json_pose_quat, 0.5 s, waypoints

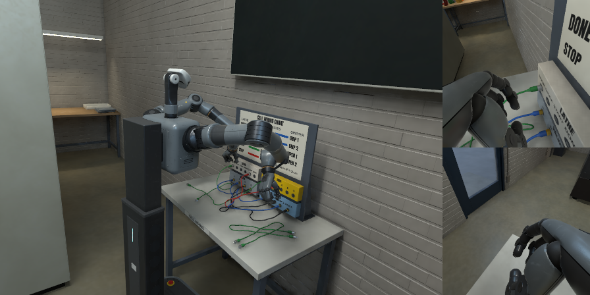R 288 -490 227, 18 -48 -86, -98 -3 -19, 8, tips 17 29 108, 25 64 109, 6 44 75, -13 40 66. L 574 22 218, 43 -11 -89, -4 -99 10, 8, tips 17 -29 108, 25 -63 109, 6 -44 75, -13 -40 66. Base. Camera -749 -1084 807, 71 65 -27, 69 -72 6
{"right": {"position": [0.288, -0.490, 0.227], "rotation": [0.108, 0.676, -0.687, 0.243], "gripper": 0.008, "thumb": [0.017, 0.029, 0.108], "index": [0.025, 0.064, 0.109], "middle": [0.006, 0.044, 0.075], "ring": [-0.013, 0.040, 0.066]}, "left": {"position": [0.574, 0.022, 0.218], "rotation": [0.056, 0.973, -0.008, 0.223], "gripper": 0.008, "thumb": [0.017, -0.029, 0.108], "index": [0.025, -0.063, 0.109], "middle": [0.006, -0.044, 0.075], "ring": [-0.013, -0.040, 0.066]}, "base": [0.000, 0.000, 0.000]}

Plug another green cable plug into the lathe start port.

{"right": {"gripper": 0.009, "thumb": [0.017, 0.028, 0.108], "ring": [-0.013, 0.041, 0.066]}, "left": {"position": [0.563, 0.040, 0.218], "rotation": [0.040, 0.973, 0.051, 0.222], "gripper": 0.013, "thumb": [0.017, -0.025, 0.108], "index": [0.025, -0.067, 0.109], "middle": [0.006, -0.044, 0.074]}}
